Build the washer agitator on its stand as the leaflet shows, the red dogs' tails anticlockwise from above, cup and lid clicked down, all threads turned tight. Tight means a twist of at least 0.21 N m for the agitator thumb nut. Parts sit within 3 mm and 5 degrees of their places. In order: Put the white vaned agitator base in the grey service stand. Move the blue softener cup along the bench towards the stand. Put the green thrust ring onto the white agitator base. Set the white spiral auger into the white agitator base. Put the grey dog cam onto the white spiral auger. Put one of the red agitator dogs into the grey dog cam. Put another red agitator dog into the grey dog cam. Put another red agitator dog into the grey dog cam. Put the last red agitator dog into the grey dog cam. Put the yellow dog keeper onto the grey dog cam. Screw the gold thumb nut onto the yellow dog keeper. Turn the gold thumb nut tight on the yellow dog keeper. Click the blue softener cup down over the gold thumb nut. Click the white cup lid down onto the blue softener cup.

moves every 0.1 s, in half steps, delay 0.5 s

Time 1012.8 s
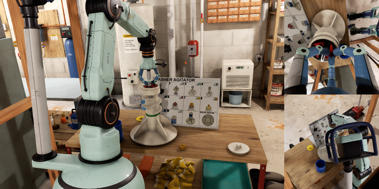C520 R505596552500600500413500451011t500486632i511506632m488507632e467497482

Ri498499499m501498499
Rt500501500i499500500m500499500
Rt500499500i501501500m499501500
Rt500497500i503502500m497502500
Rt500497500m498502500
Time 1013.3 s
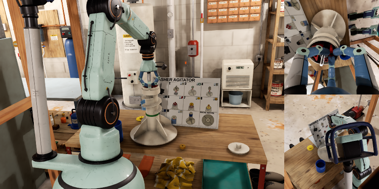C520 R505598552500600500413500451011t500486632i511506632m488507632e468497483

hold
R500496500i502501500m499501500
R500472500t500499500
R499448502i501501501
R495444504m499501501
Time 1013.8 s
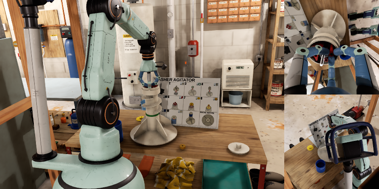C520 R505598552500600500413500451016t500484632i513508632m486508632e467497482

R489452512
R478472533
R468490548
R469498547
R476500537
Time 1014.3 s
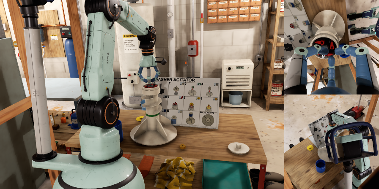C520 R504589552500600500413500451019t500482632i515509633m485509632e466496480

R485502519
hold
Rt500500501
hold
hold
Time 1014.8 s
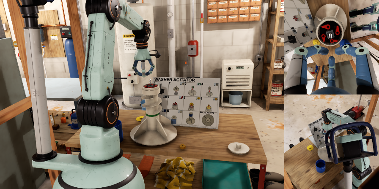C520 R497585562500600500413500451020t500482632i515509633m484509633e466498485

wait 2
R498510518500508500500t500490500i509505500m491505500
R494524542500520500500
R490546565500536500500
R488562583500552500500
R486574589501566498500
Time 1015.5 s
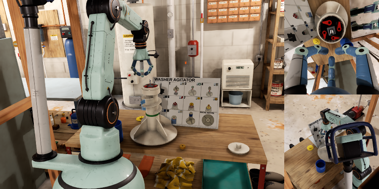C520 R496585563500600500413500451020t500482633i515509633m484509633e466498485

R484584593501576498500
R485588591501582498500
R486590587501586498500
R486598579503588499500
R488604572503588499500
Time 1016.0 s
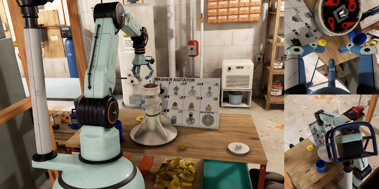C520 R494599581500600499401500489040t500472633i524514633m476514633e470508502

R493612558503586499500
R496616543503580499500
R497608529503568499500
R497598519503556499500
R499580512502542501500
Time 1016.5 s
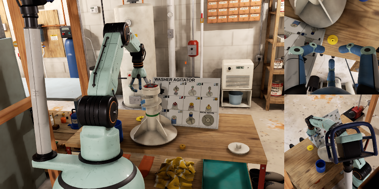C520 R489628605500600499429501571040t500472633i524514633m475514633e472530526

R501562506502530501500
R501544503503520499500
R499528502501512498500
R500514500
hold
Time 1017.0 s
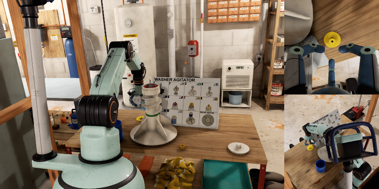C520 R488654612500600499476501597040t500472633i524514633m475514633e473549537

hold
hold
hold
hold
hold
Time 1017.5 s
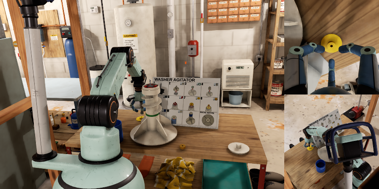C520 R488660612500600500484500599040t500472633i524514633m475514633e473553538

R500516500
R500532500
R500540500
R500538500
R498534499
R498526499
R500514500
hold
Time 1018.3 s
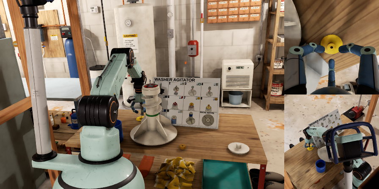C520 R488664612500600500484500599040t500472633i524514633m475514633e474557539

hold
hold
Rt500507500i495497500m505497500
hold
hold
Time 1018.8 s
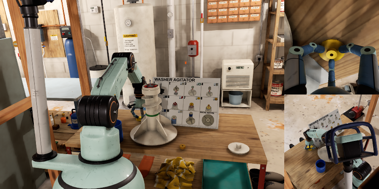C520 R488671612500600500484500599040t500472633i524514633m475514633e474561541

Rt500503500i495497500m505497500
Rt500502500
Rt500498499i499499499m501500499
Rt500500498i497498497m503498497
Rt500503497i494497496m506497496
Rt500505498i493496496m507496496
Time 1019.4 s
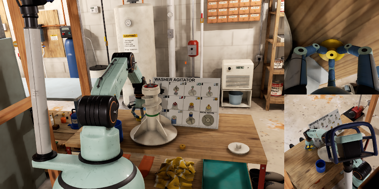C520 R488671612500600500484500599028t500479633i519511633m481511633e474560540

hold
hold
hold
R500474500
R499442497
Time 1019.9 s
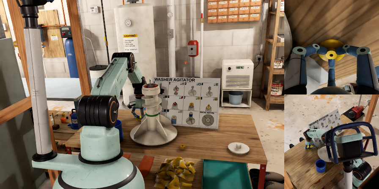C520 R488671612500600500484500599023t500480631i517509631m483509631e474560540

R499412487
R497392476
R497380469
R497372464
R503372466
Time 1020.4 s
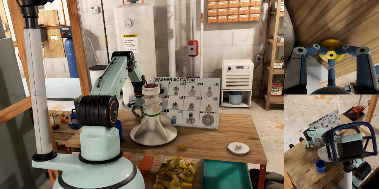C520 R488665612500600500484500599023t500480632i517509631m483509631e474556539

R512372472
R519372472
R524374468
R529378457
R533388443
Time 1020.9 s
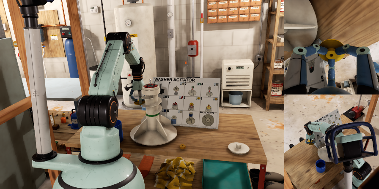C520 R488632604500600501484499599023t500480632i517509631m483509631e472531527

R536404425
R538418407
R536442396
R534462395
R526482407
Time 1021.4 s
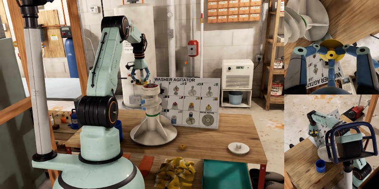C520 R495599593500600501484499599023t500480632i517509631m483509631e472514511

R519496421
R513506444
R507510464
R504506483
hold
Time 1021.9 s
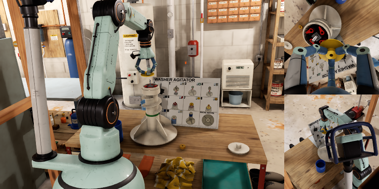C520 R504584566500600501484499599023t500480632i517509631m483509631e469500489

R500500500
hold
hold
hold
hold
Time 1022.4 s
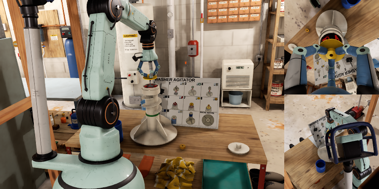C520 R506586557500600500484500599023t500480632i517509631m483509631e468498483

R500502500497500501500
R500506500494500501500
R500510500494500501500
R500512500
R500510500
R498510499
R498510499
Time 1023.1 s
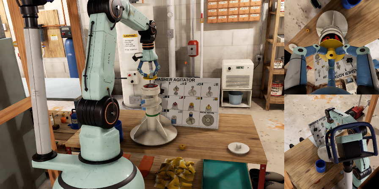C520 R506586557500600498484502599023t500480632i517509631m483509631e468498484

R500510500
R502510501
R500510500
R500510500
R500510500
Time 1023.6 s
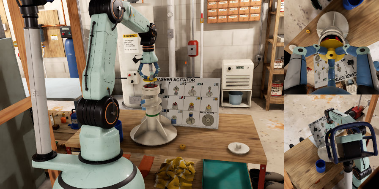C520 R506589557500600496484503599023t500480632i517509631m483509631e469499486

R500510500
R500510500t500504497i494498497
R500510500
R500510500
R500510500
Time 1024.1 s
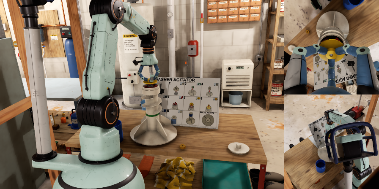C520 R506592557500600497484503599023t500480632i517509631m483509631e469499486

R500510500
R500510500
R500510500
R500506500
hold
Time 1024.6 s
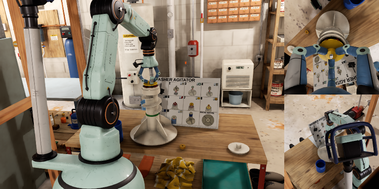C520 R506595557500600496484503599022t500480631i516510631m483509631e470500487

hold
R500502500t500502499i497498499m503499499
Rt500499500i499500500m501500500
Rt500498500i502501500m498501500
Rt500496500i504502500m496502500
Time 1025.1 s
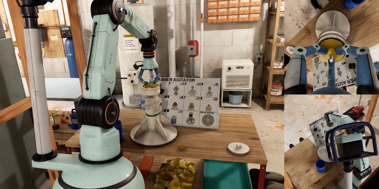C520 R506597557500600497484503599023t500480631i516510631m483509631e470500488

Rt500492501i508505500m493504500
Rm492505501
Ri506503501m492505501
Ri504502501m494504501
R500488500t500497501i499499500m501500500
R500466500t500500501i495497499m506497499
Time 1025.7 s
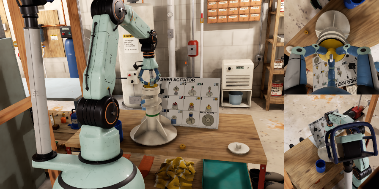C520 R506597557500600497484503599029t500477631i519511632m481511631e470500488

R501456498t500503500i492495497m510494497
R503460492500498500500t500504499
R511472476500494500500t500500499i504503502m496502502
R523482451500488500500t500499500
R538498425500480500500
